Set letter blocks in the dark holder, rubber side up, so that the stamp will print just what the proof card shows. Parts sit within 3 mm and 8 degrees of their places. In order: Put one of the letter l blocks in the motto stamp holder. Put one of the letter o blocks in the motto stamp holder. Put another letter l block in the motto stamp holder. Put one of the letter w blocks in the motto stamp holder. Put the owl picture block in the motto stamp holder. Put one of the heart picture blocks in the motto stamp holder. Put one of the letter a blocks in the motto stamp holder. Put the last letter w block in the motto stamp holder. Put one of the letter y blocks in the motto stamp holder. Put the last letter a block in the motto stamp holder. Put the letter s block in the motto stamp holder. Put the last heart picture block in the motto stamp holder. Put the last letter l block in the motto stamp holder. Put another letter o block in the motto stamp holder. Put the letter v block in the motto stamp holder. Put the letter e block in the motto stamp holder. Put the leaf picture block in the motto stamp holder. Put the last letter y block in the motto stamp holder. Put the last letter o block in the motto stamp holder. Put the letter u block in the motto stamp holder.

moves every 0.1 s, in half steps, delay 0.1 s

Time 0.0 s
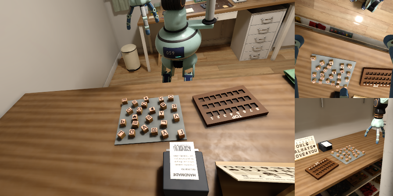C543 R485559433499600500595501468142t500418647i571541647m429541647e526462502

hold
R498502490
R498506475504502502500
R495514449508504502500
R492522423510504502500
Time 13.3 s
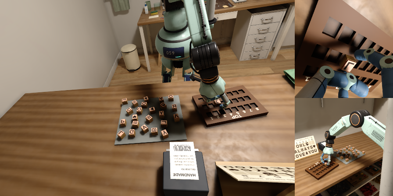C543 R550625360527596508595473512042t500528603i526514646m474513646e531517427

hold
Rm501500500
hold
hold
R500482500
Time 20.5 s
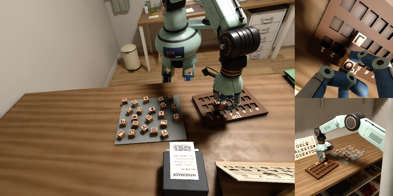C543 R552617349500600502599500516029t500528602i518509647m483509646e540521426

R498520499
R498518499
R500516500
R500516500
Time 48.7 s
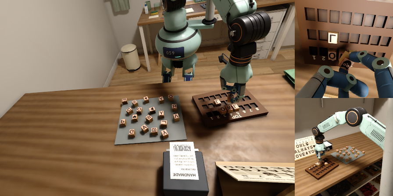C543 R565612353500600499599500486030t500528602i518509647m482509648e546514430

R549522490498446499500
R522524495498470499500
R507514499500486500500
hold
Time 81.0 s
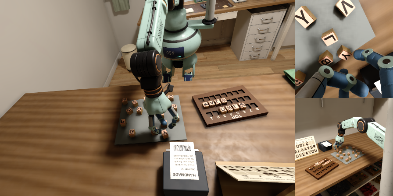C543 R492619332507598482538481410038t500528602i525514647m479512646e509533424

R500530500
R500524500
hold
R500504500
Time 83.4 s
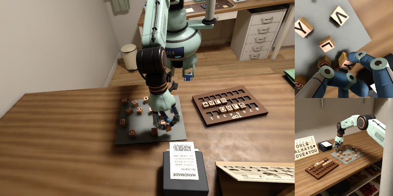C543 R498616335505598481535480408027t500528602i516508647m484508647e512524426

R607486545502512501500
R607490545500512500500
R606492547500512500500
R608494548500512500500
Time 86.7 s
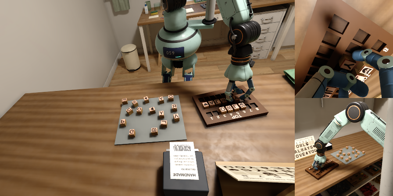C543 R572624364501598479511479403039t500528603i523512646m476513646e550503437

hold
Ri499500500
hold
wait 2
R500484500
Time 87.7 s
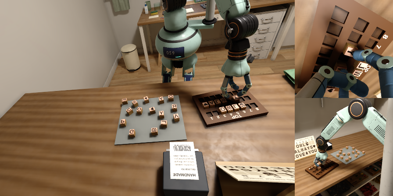C543 R566617366500598481497481402039t500528602i523513647m477513647e547499439

R387484516510560489500
R384490517510562492500
R383492519510564493500
R384492517510564493500
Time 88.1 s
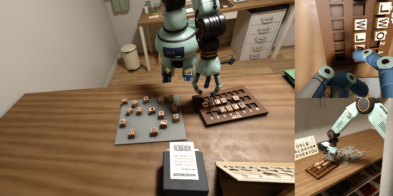C543 R537614370501599488446490416039t500528603i523513647m477513647e531493442

R382494516511562496500
R382496516511562496500
R386498518510562498500
R389502517509560500500
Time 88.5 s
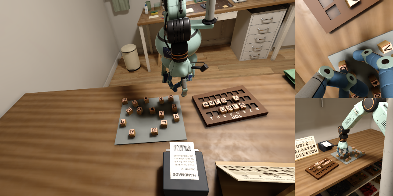C543 R514613374501600494416498446039t500528602i523513647m477513647e522493443

R398508515509556500500
R429514511506540501500
R460516506504526502500
R484510501
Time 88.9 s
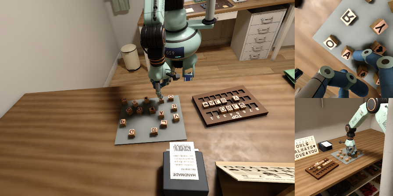C543 R495615377500600500402500480039t500528603i523513647m477513647e512496442

hold
R500500500500500500500
hold
R500502500
R506514501
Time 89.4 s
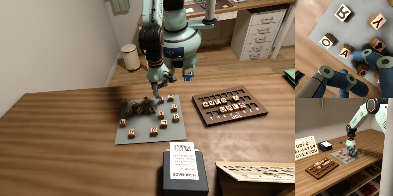C543 R494616377500600500401500483039t500528603i523513647m477513647e511497442

R513528501
R513532501500502500500
R506530501
R502526501
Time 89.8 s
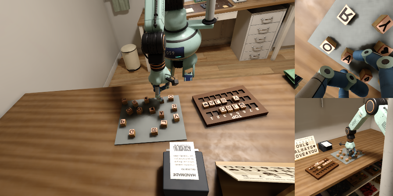C543 R496620377500600500401500483039t500528602i523513647m477513647e512499440

R500522500
R500514500
hold
hold
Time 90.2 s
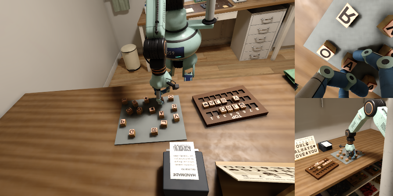C543 R496625378500600500401500484039t500528603i523513647m477513647e511502438

Ri493496500m507496500
hold
Rm506497500
hold
Ri495498498m505499499
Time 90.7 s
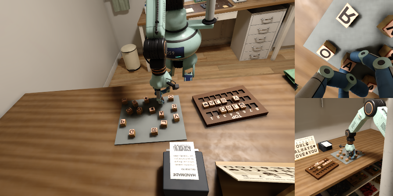C543 R496625378500600500401500484032t500528602i519510648m481510647e511502438

Ri493498497m507498498
Ri492498496m508498497
Ri490498496m509498496
Ri489499496m510498495
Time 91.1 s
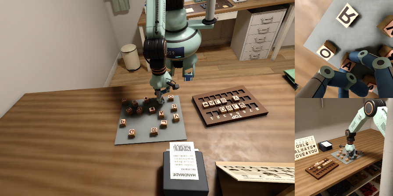C543 R496625378500600500401500484030t500528602i518509647m482509647e511502438

Rm511499495
hold
hold
R500482500
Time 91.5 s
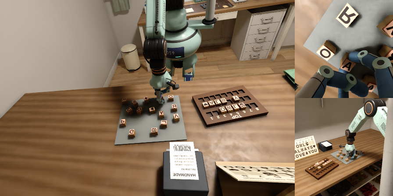C543 R496625378500600500401500484029t500528602i518509646m482509646e511502438

R505462498
R532448493
R563446487
R590458482501502503500
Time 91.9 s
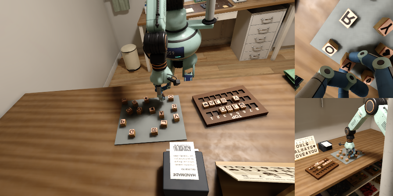C543 R501617376500600500401500484030t500528602i518509646m482509646e516496441

R607476479
R615488476500502500500
R615492476
R615494476500502500500
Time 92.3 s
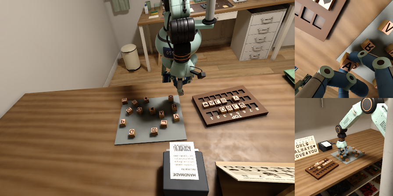C543 R521612372499600500401499485029t500528603i518509646m482509646e525495441

R615496476500504500500
R615498476
R615502476498502499500
R610510476
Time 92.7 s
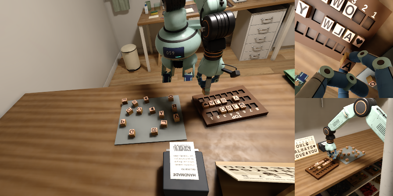C543 R550611366498600500401498487029t500528602i518509646m482509646e540501437

R600518480500502500500
R568524487
R532526493
R510516498
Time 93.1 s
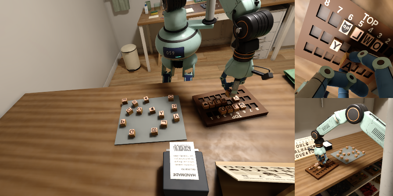C543 R568614362498600500401498488029t500528603i518509646m482509646e548507434

hold
R500500500
hold
R498502499
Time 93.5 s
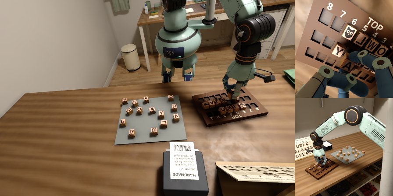C543 R569616362498600500401498488029t500528602i518509646m482509646e549509434

R495510497499502497500
R494520495
R496522498
R498518499
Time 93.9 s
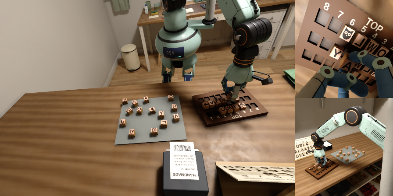C543 R568619361499600499401499489029t500528602i518509646m482509646e548510433

R500516500
R500514500
R500512500
R500510500
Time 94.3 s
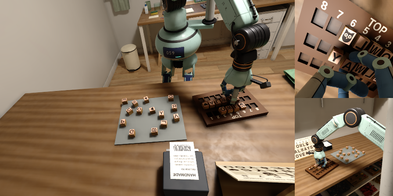C543 R568622361499600499401499489029t500528603i518509646m482509646e548512432

hold
hold
hold
Ri503502500m490506500
Ri504502500m491505498
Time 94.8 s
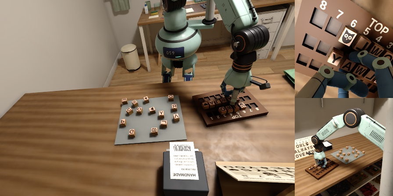C543 R568623361499600499401499489029t500528602i518509646m482509646e548512431

Ri506503500
Ri504502500m494503500
Ri503501501m498501501
R501502498i502500502m500500502
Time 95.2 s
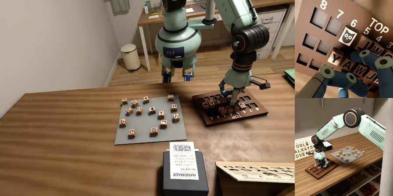C543 R568623361499600499401499489039t500528603i520511646m473514645e548512431

Ri500498502m502499501
Ri500498503
Ri500497502
hold
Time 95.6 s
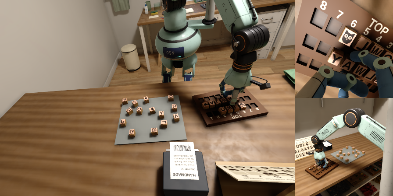C543 R568623361499600499401499489037t500528602i519510647m474514646e548512431

Ri501499499
Ri502501497
R500498500i506505498
R497484501i507506498
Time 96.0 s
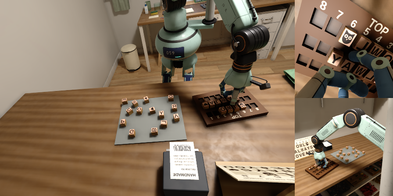C543 R568623361499600499401499489035t500528602i518508647m474514646e548513431

R488468501i506506499
R453466507500494500500i500501500m500501500
R413472512500490500500i497499501
R389480515500488500500i496498502
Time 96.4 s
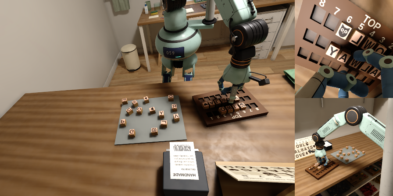C543 R561617362499600499401499486040t500528603i524513645m475514646e543506434

R382486516500488500500m499501500
R380490517502486501500
R380492517502486501500
R382494516500488500500
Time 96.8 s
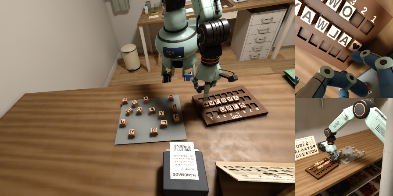C543 R535614366500600499403500476039t500528602i520512647m474515646e529500437

R382494516500488500500
R382494516502488501500
R382496516502488501500
R382496516500486500500
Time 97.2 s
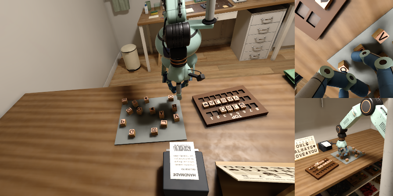C543 R509613370500600500405500467039t500528603i520512647m474515646e517498439

R381498515500486500500
R381500515501488503500
R385502515501488503500
R388504514500488500500
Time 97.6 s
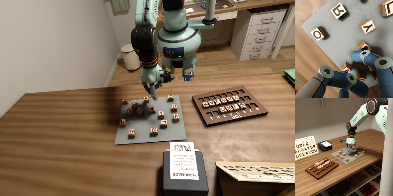C543 R486613373500600500409500459039t500528602i520512647m474515646e507500441

R397508514500488500500
R424512511499492502500
R457514507499496502500
R484508501
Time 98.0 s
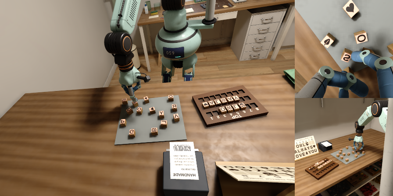C543 R463615377500600500413500451039t500528603i520512647m474515646e496505441

R496502498
R500500500
hold
R502502501
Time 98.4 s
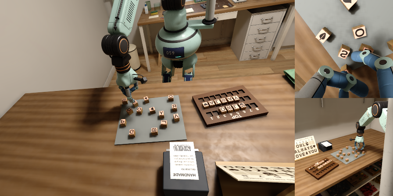C543 R461616377500600500413500451039t500528602i520512647m474515646e495505441

R509516504500498500500
R515528507
R511532505
R507530503
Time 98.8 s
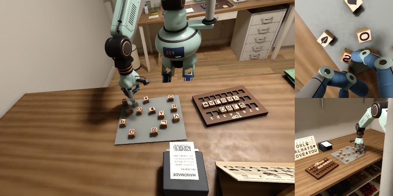C543 R463620378500600500413500450039t500528602i520512647m474515646e496506441

R504526502
R500522500
hold
R500504500
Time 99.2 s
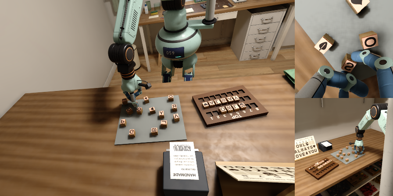C543 R464625378500600500413500450039t500528603i520512647m474515646e495509439

hold
hold
Ri496498500m510495500
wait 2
Rm505497500
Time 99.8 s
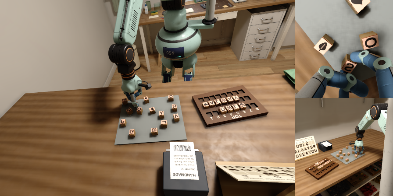C543 R464625378500600500413500450033t500528602i518511647m479512647e495509439

Ri497498499m506496499
Ri495498498m508496499
Ri493498497m510496498
Ri491499496m510497497
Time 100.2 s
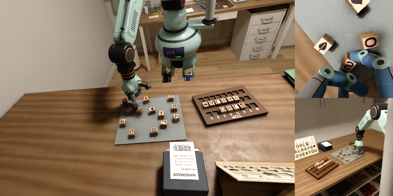C543 R464625378500600500413500450030t500528602i519509647m482509647e495509439

Ri489499495m510499495
Ri488500495m510501495
hold
hold
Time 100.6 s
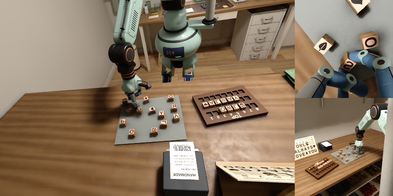C543 R464625378500600500413500450029t500528602i518509646m483508647e495509439

R500482500
R505464498500496500500
R533452495500474500500
R566450491500448500500
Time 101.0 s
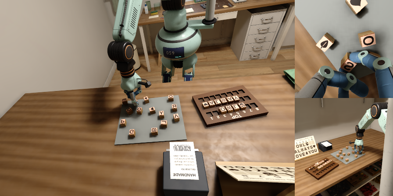C543 R464621378500600500414500449030t500528602i517510646m482509647e496507440

R594460488500432500500
R610478487500422500500
R616488483500418500500
R616490483499418497500
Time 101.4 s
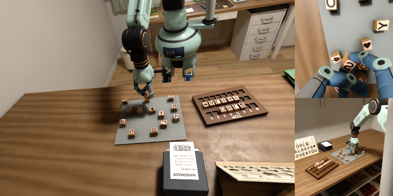C543 R483613375500600499447499415030t500528603i517510646m482509647e506499442

R618492484499418497500
R618494484498420499500
R618496484498418499500
R615498485500418500500
